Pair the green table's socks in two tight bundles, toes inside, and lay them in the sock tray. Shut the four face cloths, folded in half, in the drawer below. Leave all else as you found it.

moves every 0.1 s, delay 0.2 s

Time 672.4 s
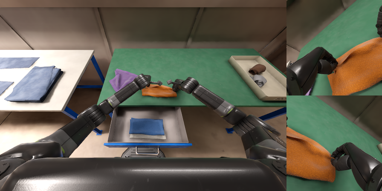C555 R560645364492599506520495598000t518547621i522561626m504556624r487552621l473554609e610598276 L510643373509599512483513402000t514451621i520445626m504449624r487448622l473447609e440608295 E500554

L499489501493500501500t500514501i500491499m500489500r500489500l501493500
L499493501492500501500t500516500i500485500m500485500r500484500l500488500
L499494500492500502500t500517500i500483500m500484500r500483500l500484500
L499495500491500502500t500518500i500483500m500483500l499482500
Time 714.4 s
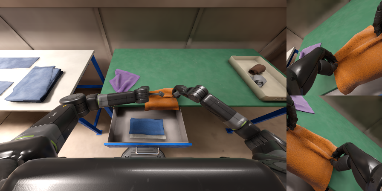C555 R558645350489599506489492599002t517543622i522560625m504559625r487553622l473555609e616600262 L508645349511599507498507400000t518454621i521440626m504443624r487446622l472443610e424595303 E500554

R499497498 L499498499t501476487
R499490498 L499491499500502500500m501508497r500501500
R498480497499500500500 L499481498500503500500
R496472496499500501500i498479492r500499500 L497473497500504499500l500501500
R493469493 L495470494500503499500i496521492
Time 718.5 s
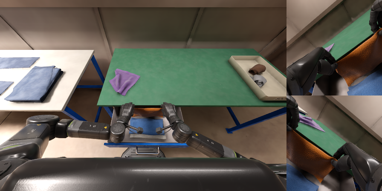C555 R533647324488587548488451586001t514543622i516560626m503558625r487551622l473554609e609612238 L483647324512587548487549414000t517453621i516439626m503445624r487448622l472446610e396601281 E500554

hold
hold
hold
hold
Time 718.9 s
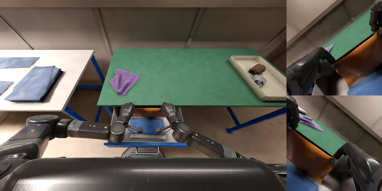C555 R533647324488587548488451586001t514543622i516560626m503558625r487551622l473554609e609612239 L483647324512587548487549414000t517453621i516439626m503445624r487448622l472446610e396601281 E500554

R500500496499500500500 L500500497
R500501492498500500500 L500500492499500500500
R500502486497500500500 L501501485498500500500
R500503482496501500500 L500502481496500500500
R500503479494500500500 L500503479494500500500
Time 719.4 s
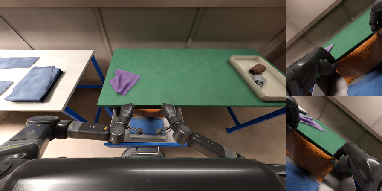C555 R533647322488588546488452587001t514543622i516560626m503558625r487551622l473554609e610612238 L483647322512588547487548413000t517453621i516439626m503445624r487448622l472446610e396601280 E500554

R499504479492500500500 L500504479492500500500e499501497
R500505480491500500500 L500505480491500500500t502476486e499500498
R500506481490500500500 L500507482490500500500e499500499
R500509482488500500500 L500509483489500500500
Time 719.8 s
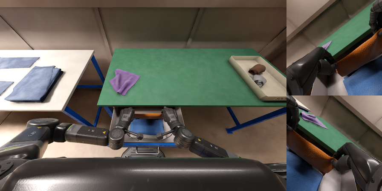C555 R533649314488591539488459591001t514543622i516560626m503558625r487551622l473554609e611611235 L483649314512591540487541410000t517453621i516439626m503445624r487448622l472446610e396603278 E500554

R499510484488500500500 L500511484488500500500
R500511488490500500500t505528485e502498505 L500510488490500500500
R500509492493500500500 L500509491492500500500
R500505497496500500500i504478491
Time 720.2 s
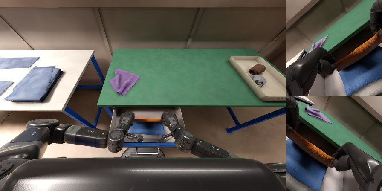C555 R533653307488596526489473596001t514543622i516559626m503558625r487551622l473554609e612610234 L483653307512596526487528405000t517453621i516439626m503445624r487448622l472446610e396603277 E500554

hold
R500500500499500500500
Rt503529485i491483493m502489495l499499500
Ri491487494r500499500
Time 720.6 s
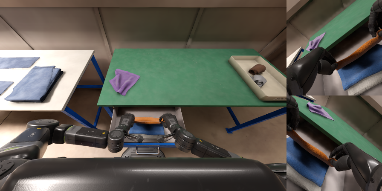C555 R533655305488597521489477597000t515544622i529553624m503558626r487551622l473554609e613610235 L483655305512597522487523404000t517453621i516439626m503445624r487448622l472446610e396603277 E500554

R500499501i492485493l500499500 L499500501
Ri495482492
hold
Ri498480491
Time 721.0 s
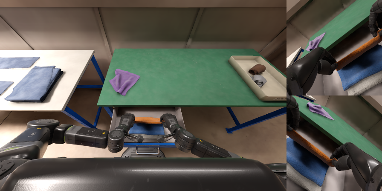C555 R533655305488597521489478597000t512545622i522556626m504559626r487551622l472553609e613610235 L483655305512597522487523404000t517453621i517439626m503445624r487448622l472446610e396603277 E500554

L499500500499500500500
R501502500499500499500 L499502499498500500500
R500504498498500499500 L499503498497500500500
R500505497497500500500 L499505497497500500500
R500504497497500500500 L499505497497500500500
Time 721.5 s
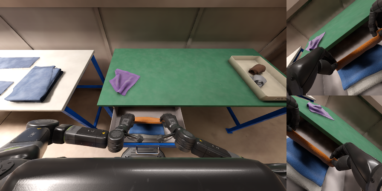C555 R533655305488597521489478597000t513545622i525556626m505559626r487551622l473553609e612610236 L483655305512597521487522403000t517453621i517439626m503445624r487448622l472446610e396603277 E500554

R501504497497500500500i495482492 L499505497497500500500
R500505497497500500500 L499505498497500500500
R500505497497500500500 L499505498497500500500
R500505498496500500500i496481491 L499505498497500500500
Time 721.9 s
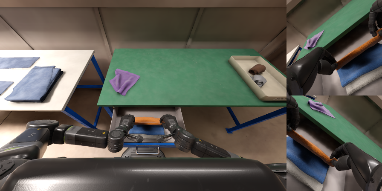C555 R533657303488598517489482598000t512545622i524556626m505559626r487551622l473553609e612610236 L483657303512598517487519403000t517453621i517439626m503445624r487448622l472446610e395604276 E500554

R501504498 L499505497496500500500
R501505498497500500500 L499505497
R501505497497500499500 L498505498497499500500
R501505497496500499500i501480491 L498505498497499500500
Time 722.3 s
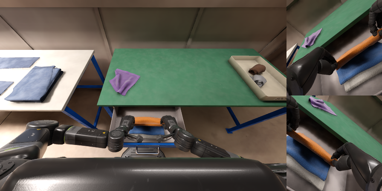C555 R533659302488598513489486598000t509545622i519556626m504560626r487551622l473553609e612610236 L483659302513598513487515402000t518453621i517439626m503445624r487448622l472446610e395604276 E500554

R501504498 L498505498496500500500e500497503
R501505498497500500500 L498505498496500500500
R501505498497500500500 L498505498497500501500
R501505498496500500500 L498505498497500501500
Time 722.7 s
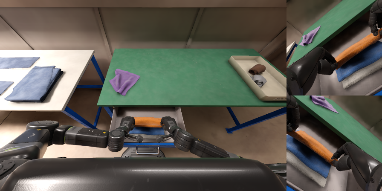C555 R532661300488599509489490599000t508545622i518556625m504561626r487551622l473553609e612610236 L483661301513599509487510401000t518453621i517439626m503445624r487448622l472446610e395604276 E500554

R502505498496500499500 L499505497497500501500
R502505498496500499500 L499505498496500500500
R502505498497500500500 L499506498496499500500
R501505498497500500500 L498506498496499500500
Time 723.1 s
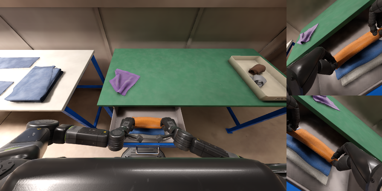C555 R532663299488599505489494599000t508545622i518556625m504561626r487551622l473553609e612610236 L483663299512599505487506401000t518453621i517439626m503445624r487448622l472446610e396604277 E500554

R501506498497500500500 L498505498497500500500
R501506498496500499500 L498505498497500500500
R502505498496500499500 L499505498497500500500
R502505498 L499505498497500501500
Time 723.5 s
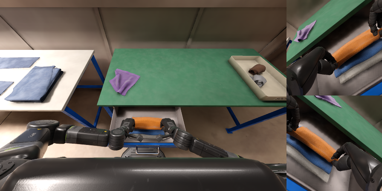C555 R532665298488599501489498599000t508545622i518556625m504561626r487551622l473553609e611611237 L483665298513599500487502401000t518453621i517439626m503445624r487448622l472446610e396604276 E500554

R502503499498500500500 L499503499498500501500
hold
hold
R500500501 L500500501
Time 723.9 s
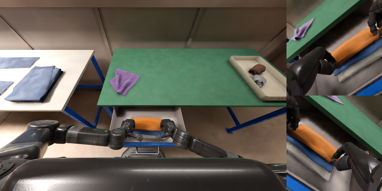C555 R532667297488599497489501599000t508544622i518556625m504561626r487551622l473553609e611611237 L483667297512599497487498401000t518453621i517439626m503445624r487448622l472446610e396604276 E500554

L500500501500500500500
hold
hold
hold
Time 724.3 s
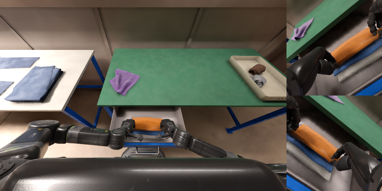C555 R532667297488599497489502599000t508544622i518556625m504561626r487551622l473553609e611611237 L484667297512599497487498401000t518453621i517439626m503445624r487448622l472446610e396604276 E500554

R500500501
L500500501
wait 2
R500499500
hold
Rt510525487i502482492m501488495r500501500l499501500 Lt501478488i503520492m501506497r500499500l500499500
Rt508509496i502494497m500496498r500508500l499507500 Lt499494496i503510496m501498499r500492500l499493500
Rt506488502i500508500m500505499r500513500l500512500 Lt497515502i503496499m500489501r500484501l500485500
Rt505479502i498515500m500509498r500514500l500517500 L500499500t496523503i502491499m500486501r500487500
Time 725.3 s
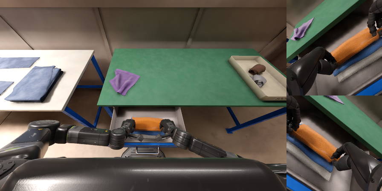C555 R532667297488599497489502599000t510544622i523555625m505561626r487552622l472553609e611611237 L484667297512599497487498401000t519453621i518439626m504445624r487447622l472446609e396604276 E500554

Rt506478502i499515500m500509499r500509499 Lt496525504i502490500m500486502r500492499l501489500
Rt502487501i500509500r500508500l500508500 Lt499513501i501493500m500494500r500495499l501494500
Rt500497500i500502500m500501500 Lt500504500i500498500r500496500
Lt500499500
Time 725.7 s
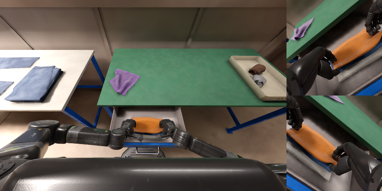C555 R532667296488599497489502599031t516524624i521570625m504570625r487566621l472571609e611611237 L484667297512599497487498401031t515476625i521430625m504430625r487433621l472430610e396604276 E500554

hold
hold
R501498497497500500500 L498499497497500500500
R503496493494499500500 L496497493494500500500
R503491491492499500500 L496491491492499500500
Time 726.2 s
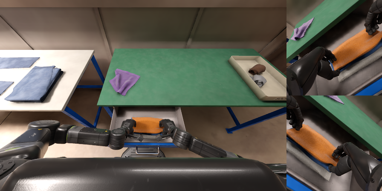C555 R532667296488599496489502599032t515523624i521571625m504570625r487571622l472573610e611611237 L484667297512599496487498401032t515477625i521429625m504430625r487429622l473428610e396604276 E500554

R502485491492500500500 L498485492492500500500
R500477494 L499477495494500500500
R500472498 L500472499
R500471507501499500500 L500470507500500500500e499490511
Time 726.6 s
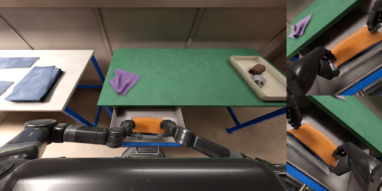C555 R533663293488598487489512599032t515523624i521570625m504570625r487571622l472573610e613609239 L482663293512598487487489401032t515477625i521429625m504430625r487429622l473428610e395603277 E500554

R500473516503499500500 L500473515503500500500e500489513
R500476524504500500500 L500476524504500500500
R500478528504500500500 L500478528504500500500
R499478529504500500500 L500478529504500500500
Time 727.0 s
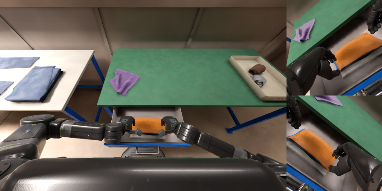C555 R533653296488599489488510599032t515523624i521570625m504570625r487571622l472573610e614608242 L482653296512599488487490401032t515477625i521429625m504430625r487429622l473428610e394599280 E500554

R499478527503500500500 L499478527504500500500
R496477525503500500500 L497477525503500500500
R494477524e492501524 L495477523503500500500
R492477523502500500500e490501525 L493477523
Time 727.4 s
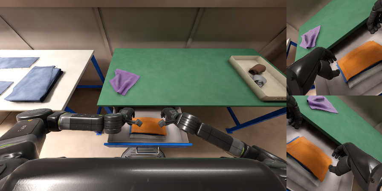C555 R533644306488599493488505599032t515523624i521570625m504570625r487571622l472573610e612609249 L482645306512599493487495401032t515477625i521429625m504430625r487429622l473428610e394595284 E500554

R491477523503500500500e488502526 L492477524502500500500
R491478523 L491478524502500500500
R492478523502500500500 L491479524503500500500
R493479524 L490480524e492481504
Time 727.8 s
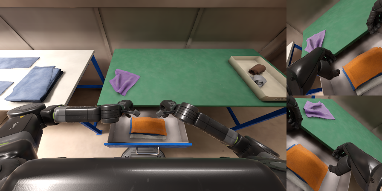C555 R530636315488599497488502599032t515523624i521570625m504570625r487571622l472573610e609609258 L480636315512599496487497401032t515477625i521429625m504430625r487429622l473428610e392589287 E500554

R494481525501500500500 L489481525
R495482525 L489481525
R496482526 L488482525
R497483526 L488483526
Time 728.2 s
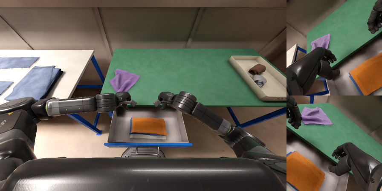C555 R528629324488599498488501599032t515523624i521570625m504570625r487571622l472573610e604609267 L476629325512599498487500401032t515477625i521429625m504430625r487429622l473428610e389582289 E500554

R497484525 L488484525
R498487521 L489487521
R499490516 L491490516
R499495508 L495495508
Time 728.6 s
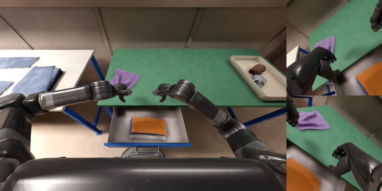C555 R527623334488599498488501599032t515523624i521570625m504570625r487571622l472573610e600608275 L472623334512599498487499401032t515477625i521429625m504430625r487429622l473428610e386577289 E500554

R500497503
hold
R501499499
hold
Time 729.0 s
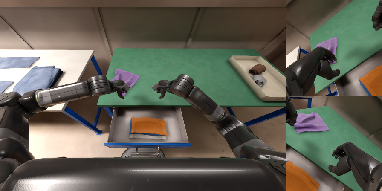C555 R526621337488599498488501599032t515523624i521570625m504570625r487571622l472573610e598607279 L470621337512599498487499401032t515477625i521429625m504430625r487429622l473428610e385575288 E500554

hold
hold
L501499499
R501499498
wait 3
R495500505500501500500t500502500i500498500m500498500r500497500l500498500 L495499506500501500500t500496500i500502501m500502501r500503500l500502500
